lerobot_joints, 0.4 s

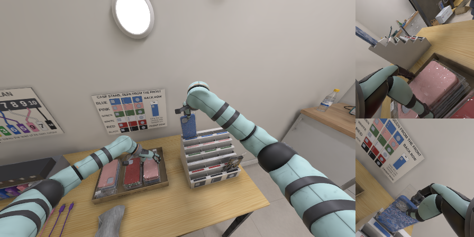R joints 77 19 -41 78 66 -102 68, 600 15 346, 14 -5 -99, 94 32 12, 6, tips 13 29 105, 19 48 105, 6 48 106. L joints 39 47 -40 79 107 -69 -34, 501 212 76, 0 -3 -100, -33 95 -3, 81, tips 13 11 103, 18 -86 105, 3 -90 105. Torso joints 328. Base. Head 6 32. Camera 109 11 675, 82 9 -57, 11 -99 0
{"right_j1.pos": 76.8, "right_j2.pos": 18.9, "right_j3.pos": -40.5, "right_j4.pos": 77.9, "right_j5.pos": 66.3, "right_j6.pos": -102.3, "right_j7.pos": 68.0, "right_grip.pos": 8, "right_thumb_x.pos": 12.5, "right_thumb_y.pos": 29.4, "right_thumb_z.pos": 104.5, "right_index_x.pos": 19.3, "right_index_y.pos": 48.4, "right_index_z.pos": 104.9, "right_middle_x.pos": 6.3, "right_middle_y.pos": 48.3, "right_middle_z.pos": 105.6, "left_j1.pos": 38.6, "left_j2.pos": 46.7, "left_j3.pos": -40.4, "left_j4.pos": 79.4, "left_j5.pos": 107.3, "left_j6.pos": -68.8, "left_j7.pos": -33.6, "left_grip.pos": 100, "left_thumb_x.pos": 12.6, "left_thumb_y.pos": 10.8, "left_thumb_z.pos": 103.1, "left_index_x.pos": 17.6, "left_index_y.pos": -85.6, "left_index_z.pos": 105.4, "left_middle_x.pos": 3.4, "left_middle_y.pos": -89.7, "left_middle_z.pos": 105.4, "t1.pos": 327.6, "forward.pos": 0.0, "left.pos": 0.0, "turn_left.pos": 0.0, "pan.pos": 6.1, "tilt.pos": 31.9}

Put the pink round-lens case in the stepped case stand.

{"right_j1.pos": 69.9, "right_j2.pos": 22.3, "right_j3.pos": -38.6, "right_j4.pos": 80.9, "right_j5.pos": 65.1, "right_j6.pos": -94.2, "right_j7.pos": 64.1, "right_grip.pos": 0, "right_thumb_x.pos": 13.6, "right_thumb_y.pos": 43.5, "right_thumb_z.pos": 99.7, "right_index_x.pos": 18.7, "right_index_y.pos": 41.4, "right_index_z.pos": 103.0, "right_middle_x.pos": 5.4, "right_middle_y.pos": 41.1, "right_middle_z.pos": 102.5, "left_j1.pos": 38.5, "left_j2.pos": 46.5, "left_j3.pos": -40.3, "left_j4.pos": 79.0, "left_j5.pos": 107.3, "left_j6.pos": -68.7, "left_j7.pos": -34.1, "left_grip.pos": 100, "left_thumb_x.pos": 12.6, "left_thumb_y.pos": 10.8, "left_thumb_z.pos": 103.7, "left_index_x.pos": 17.7, "left_index_y.pos": -89.0, "left_index_z.pos": 103.7, "left_middle_x.pos": 3.4, "left_middle_y.pos": -90.0, "left_middle_z.pos": 105.4, "t1.pos": 327.5, "forward.pos": 0.0, "left.pos": 0.1, "turn_left.pos": 0.0, "pan.pos": 6.1, "tilt.pos": 32.1}
